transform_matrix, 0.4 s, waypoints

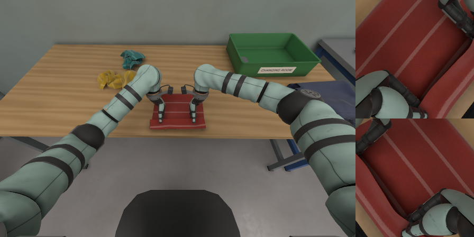R 474 -71 24, -76 1 -65, 65 13 -75, 0, tips 13 31 106, 20 42 106, 2 44 108. L 474 74 23, -76 -1 -65, -65 13 75, 0, tips 12 -32 106, 14 -43 106, 3 -43 106. Base. Head 0 48. Camera 149 0 534, 55 0 -84, 0 -100 0
right matrix: -0.074 0.651 -0.756 0.474 0.992 0.127 0.012 -0.071 0.103 -0.749 -0.655 0.024; gripper: 0.000; thumb: 0.013 0.031 0.106; index: 0.020 0.042 0.106; middle: 0.002 0.044 0.108
left matrix: -0.076 -0.648 -0.758 0.474 -0.991 0.130 -0.011 0.074 0.106 0.751 -0.652 0.023; gripper: 0.000; thumb: 0.012 -0.032 0.106; index: 0.014 -0.043 0.106; middle: 0.003 -0.043 0.106
base: 0.000 0.000 0.000
head: -0.001 0.839

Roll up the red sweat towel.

right matrix: -0.099 0.837 -0.539 0.477 0.993 0.120 0.004 -0.071 0.068 -0.534 -0.843 0.026; gripper: 0.038; thumb: 0.012 0.011 0.104; index: 0.019 0.067 0.106; middle: 0.004 0.066 0.105
left matrix: -0.101 -0.836 -0.539 0.476 -0.992 0.123 -0.005 0.075 0.071 0.535 -0.842 0.025; gripper: 0.039; thumb: 0.012 -0.012 0.104; index: 0.018 -0.067 0.105; middle: 0.003 -0.063 0.105
head: -0.002 0.839
